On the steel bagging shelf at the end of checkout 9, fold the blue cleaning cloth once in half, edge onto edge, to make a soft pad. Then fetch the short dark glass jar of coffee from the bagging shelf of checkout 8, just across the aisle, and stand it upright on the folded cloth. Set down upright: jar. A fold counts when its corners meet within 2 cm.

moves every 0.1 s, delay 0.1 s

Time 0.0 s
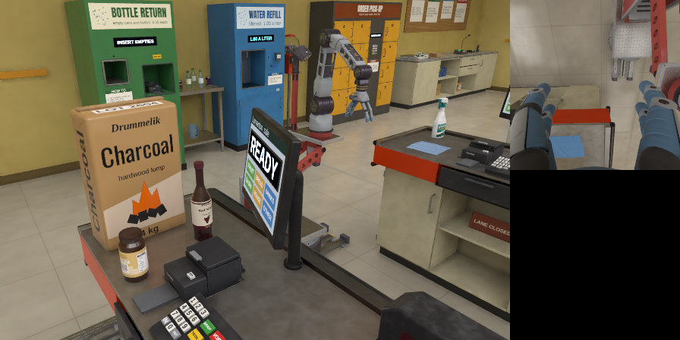C521 R651630787501600500441500581126t518426647i518574647m482574647r482426647e617526866

hold
R504501500500497500500t500504500i500496500m500496500r500504500
R511502501500492500500t500507500i500493500m500493500r500507500
R522504502500483500500t500510500i500490500m500490500r500510500
R532506504500475500500t500510500i500490500m500490500r500510500
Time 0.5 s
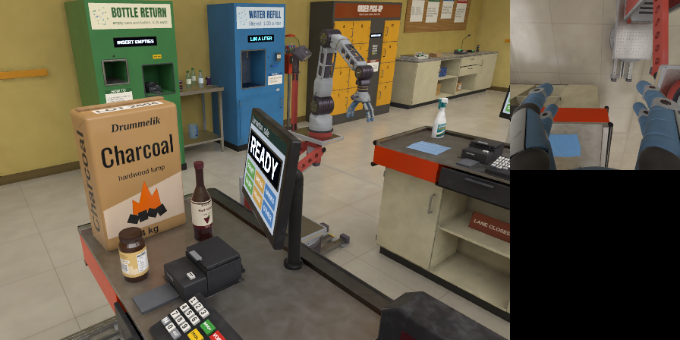C521 R655630787500600500432500573117t518433647i518566647m482566647r482434647e618526864

R541508505500468500500t500509500i500490500m500490500r500510500
R546509506500465500500t500507500i500489500m500489500r500511500
R549510505500463500500t500505500i500489500m500489500r500511500
R550510505500463500500t500505500i500489500m500489500r500511500
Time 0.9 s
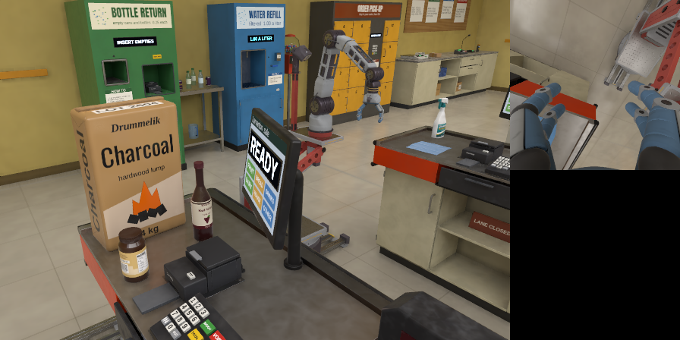C521 R670633789500600500409500541096t518443647i518555647m482555647r482445647e622527860

R551510505500463500500t500506500i500489500m500489500r500511500
R552510506500463499500t500507500i500489500m500489500r500511500
R553510506500463499500t500508500i500489500m500489500r500511500
R553510506500463499500t500509500i500489500m500489500r500511500
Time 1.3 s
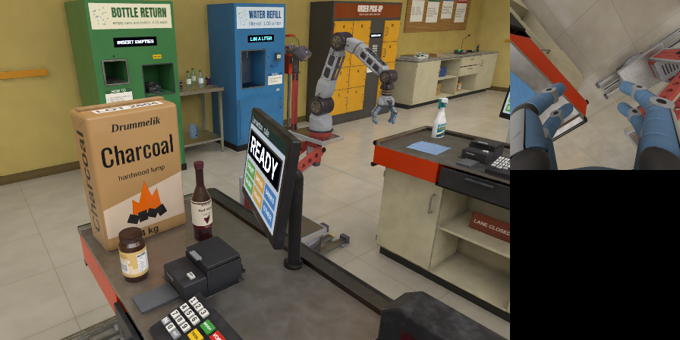C521 R691637792500600500401500490076t518450647i518542647m482542647r482458647e633530854

R554511506501462500500t500509500i500488500m500488500r500512500
R555511506501462500500t500509500i500488500m500488500r500512500
R556512506500463499500t500509500i500489500m500489500r500511500
R556511506500463499500t500509500i500494500m500494500r500506500
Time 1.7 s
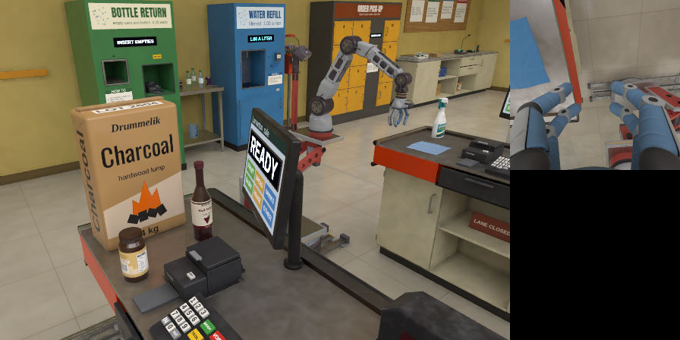C521 R716642795499600500423500436049t518463647i518527647m482527647r482473647e649537847

R556512506500463499500t500510500i500496500m500496500r500504500
R556512506500464500500t500511500
R556513506500465500500t500504499i500493498m500493498r500507498
R556514506500465500500t500510497i500483495m500483495r500517495
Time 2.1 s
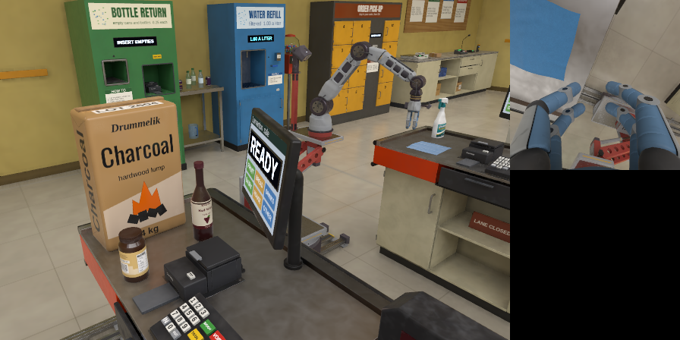C521 R738647797499600500463500407033t518474647i518523647m482523647r482477647e665546843

R556514506501465499500t500503500i500500499m500500499r500500499
R556515506501465499500t500506499i500496499m500496499r500503499
R556517506500466499500t500498501i500509502m500509502r500491502
R555519507500467499500i500506502m500506502r500494502
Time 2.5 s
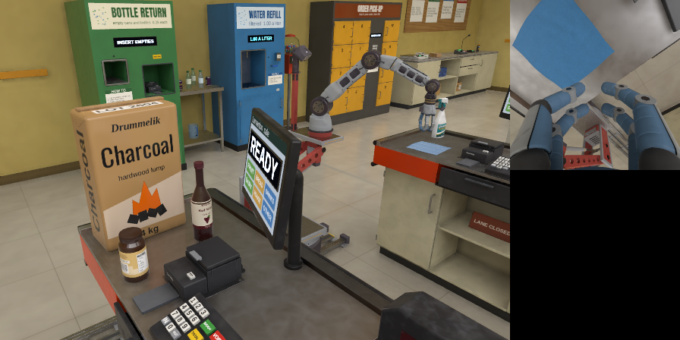C521 R758652800499600500505501400022t518479646i518517645m482517645r482483645e677556841

R554521506500468500500t500498501
R552524506500469500500
R547529505500473500500
R539533504500477499500
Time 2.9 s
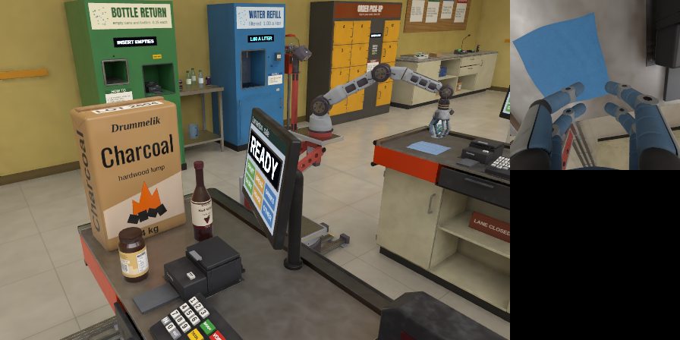C521 R779661802499600500547501412029t518477647i518523647m482523647r482477647e693575839

R527533502500484499500
R515526502500491499500
R506516501
R502507500
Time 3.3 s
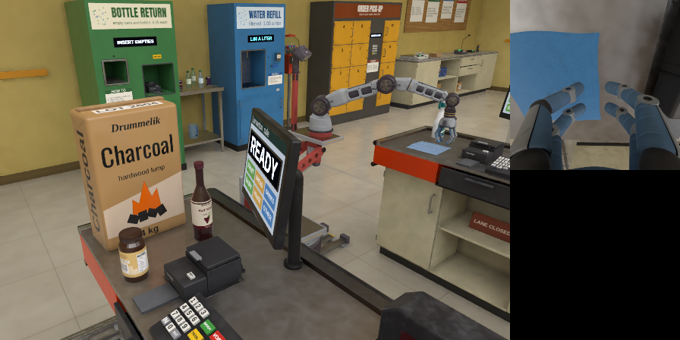C521 R789673804499600500564501423029t518477647i518523647m482523647r482477647e703592839

hold
hold
R500501500
R499506502500499500500
R498512504
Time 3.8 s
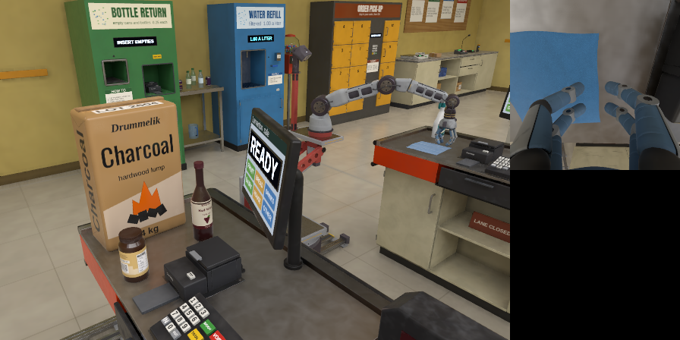C521 R789674803500600500564500423029t518477647i518523647m482523647r482477647e703593839

R497516506
R496518506
R497516504
R499512501
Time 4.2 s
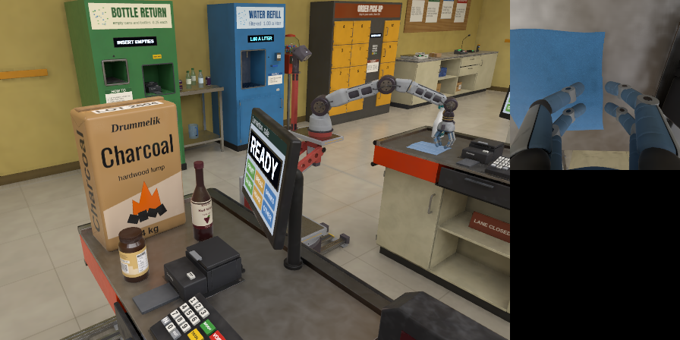C521 R788681806500600500564500423029t518477647i518523647m482523647r482477647e703592839

R500509500
R500508500
hold
hold
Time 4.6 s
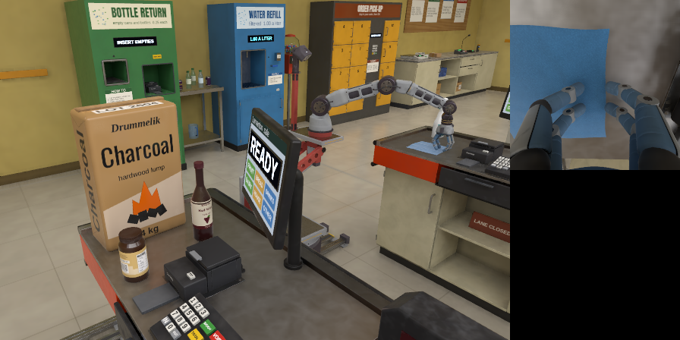C521 R787684806500600500564500423029t518477647i518523647m482523647r482477647e704593839

hold
hold
R500502500
R500503500
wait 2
R499502501t500503500i500496500m500496500r500504500
R498502502t500505500i500495500m500495500r500505500
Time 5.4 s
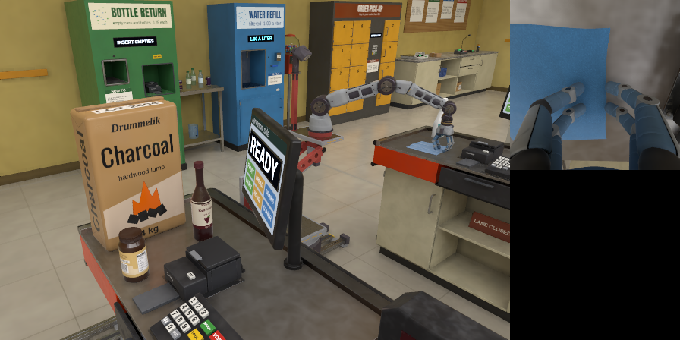C521 R787685806500600500564500423029t518477647i518523647m482523647r482477647e704594839

R498501503t500505500i500495500m500495500r500505500
R498501503t500505500i500495500m500494500r500505500
R498501502t500505500i500495500m500495500r500505500
R498501502t500504500i500495500m500494500r500505500
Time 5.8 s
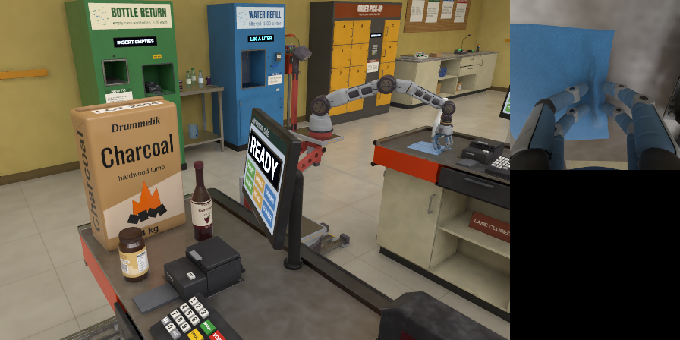C521 R787685807500600500564500423016t518485646i518516647m482516647r482484646e703592840

R498501503t500504500i500495500m500494500r500505500
R498501503t500504500i500495500m500494500r500505500
Rt500504500i500495500m500494500r500504500
Rt500504500i500495500m500494500r500504500
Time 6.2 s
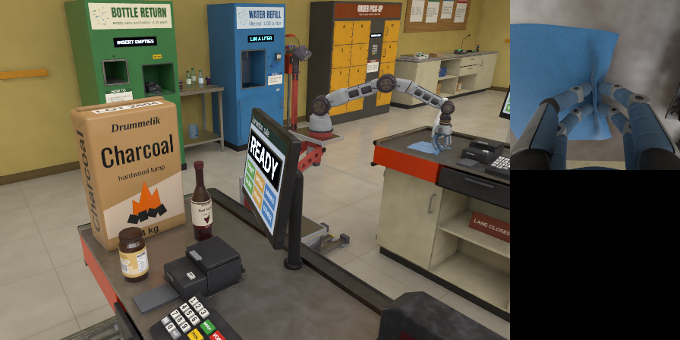C521 R786685808500600500564500423005t518490646i518511647m482509647r482490646e703591840

Rt500504500i500495500m500494500r500505500
Rt500504500i500495499m500494499
Rt500505500i500494500m500493499r500506500
R499501500t500506500i500493499r500507499
R499495501t500502499m500497498r500502499
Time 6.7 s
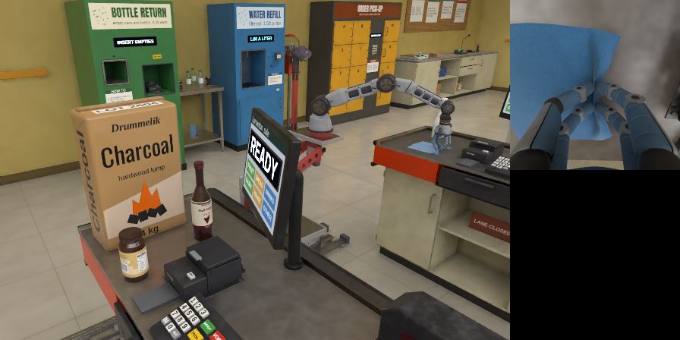C521 R786684808500600500564500423000t518492648i518508648m482507648r482491648e703590840

R498488501t500511495i500484492m500483492r500516493
R498479503t500520489i500471483m500470483r500528484
R497474504t500528484i500463475m500461475r500537476
R495474507
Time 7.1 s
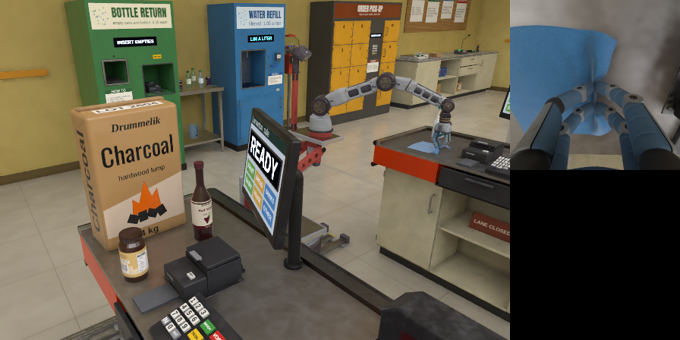C521 R785680808500600500564500423000t518492648i518508648m482506648r482492648e702588841

R493475509
R490478512
R487481515
R485485518m500463474
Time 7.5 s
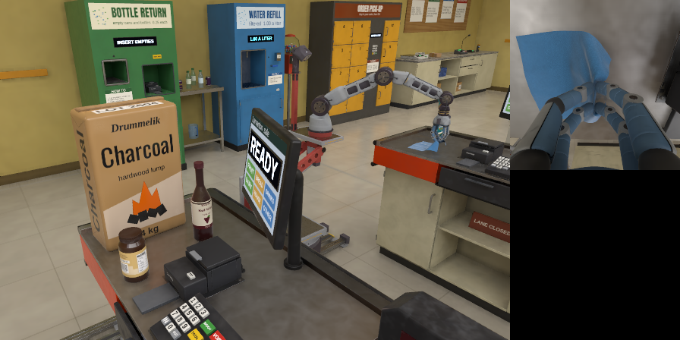C521 R782669812500600500564500423000t518493648i518508648m482506648r482492648e697576845

R484489519
R486492517
R488495514
R493498509
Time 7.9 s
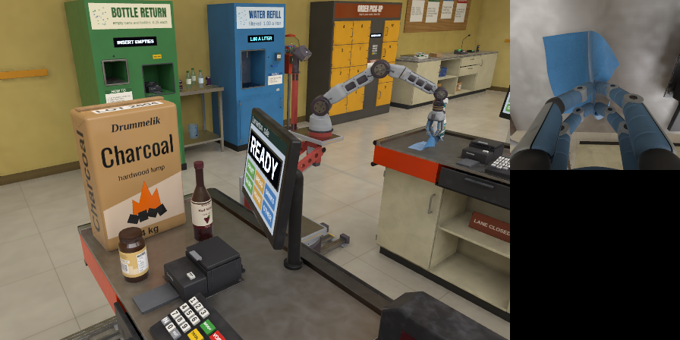C521 R776665819500600500564500423000t518493648i518508648m482506648r482492648e692568849

hold
hold
hold
hold
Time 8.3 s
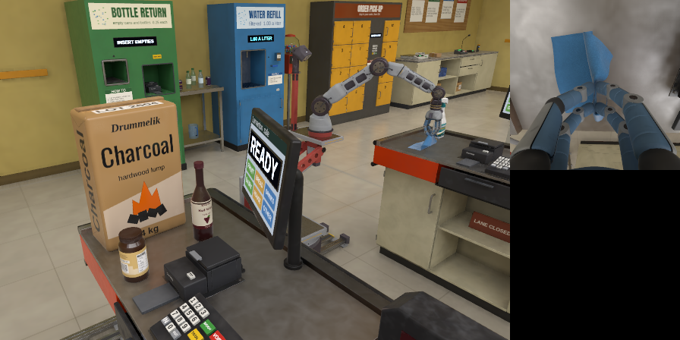C521 R775665821500600500564500423000t518493648i518508648m482506648r482492648e691567849

hold
hold
hold
hold
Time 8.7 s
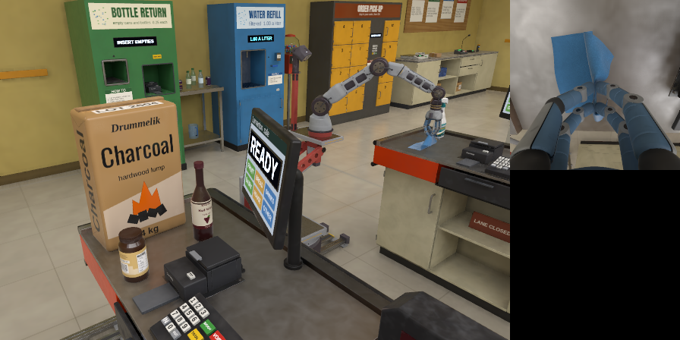C521 R775665821500600500564500423000t518493648i518508648m482506648r482492648e691567849

hold
hold
hold
R498506504
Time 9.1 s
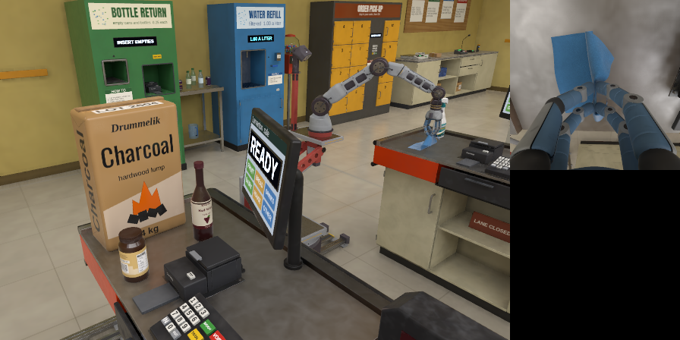C521 R775665821500600500564500423000t518493648i518508648m482506648r482492648e691567849

R496512507
R494517510
R492517510
R492518511
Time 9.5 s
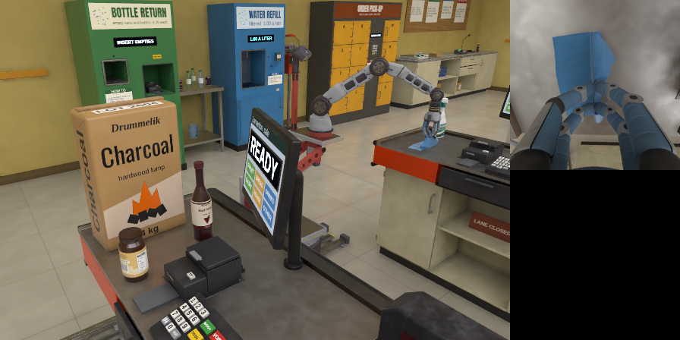C521 R773669823500600500564500423000t518493648i518508648m482506648r482492648e692567850

R492518510
R493519509
R494518507
R496516505
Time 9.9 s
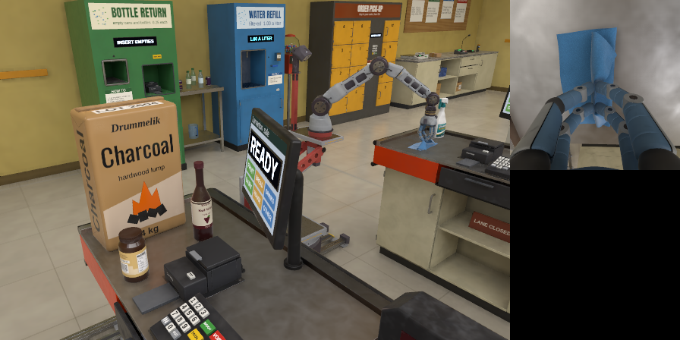C521 R770677827500600500564500423000t518493648i518508648m482506648r482492648e692567852

R497514504
R499508502
hold
hold
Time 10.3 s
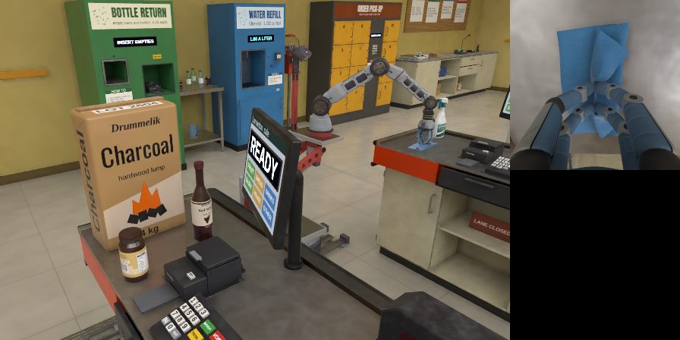C521 R769682829500600500564500423000t518493648i518508648m482506648r482492648e693568852

hold
Rt500526484m500463475r500536477
Rt500518489i500473483m500474483r500527484
R500501500t500502496i500493494m500495494r500507495
Rt500491499i500509498m500510498r500492499
Rt500489500i500511500m500512499r500489500
Rt500489501i500513501m500513500r500488501
